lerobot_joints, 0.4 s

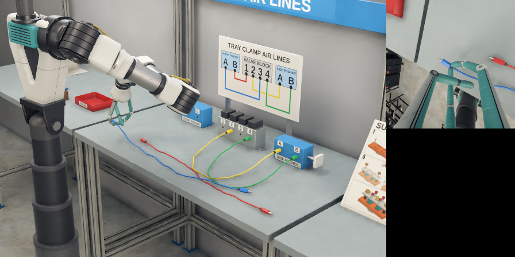R joints 52 27 -74 106 -123 71 1, 420 112 70, 13 40 -91, -30 -86 -42, 35, tips 0 53 154, 8 3 198, -8 4 198. Torso joints 492. Base. Camera -1097 -1633 980, 70 61 -38, 66 -75 0
{"j1.pos": 51.7, "j2.pos": 27.4, "j3.pos": -73.7, "j4.pos": 105.8, "j5.pos": -123.4, "j6.pos": 70.7, "j7.pos": 0.9, "grip.pos": 20, "thumb_x.pos": 0.0, "thumb_y.pos": 53.0, "thumb_z.pos": 154.1, "index_x.pos": 8.3, "index_y.pos": 3.4, "index_z.pos": 198.2, "middle_x.pos": -8.2, "middle_y.pos": 4.2, "middle_z.pos": 197.6, "t1.pos": 492.0, "forward.pos": 0.0, "left.pos": 0.0, "turn_left.pos": 0.0}

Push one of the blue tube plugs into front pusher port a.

{"j1.pos": 52.5, "j2.pos": 26.0, "j3.pos": -69.4, "j4.pos": 103.9, "j5.pos": -131.0, "j6.pos": 76.1, "j7.pos": 20.2, "grip.pos": 11, "thumb_x.pos": 0.0, "thumb_y.pos": 53.1, "thumb_z.pos": 154.0, "index_x.pos": -1.5, "index_y.pos": 2.9, "index_z.pos": 194.8, "middle_x.pos": 1.5, "middle_y.pos": 2.1, "middle_z.pos": 193.9, "t1.pos": 492.0, "forward.pos": 0.0, "left.pos": 0.0, "turn_left.pos": 0.0}
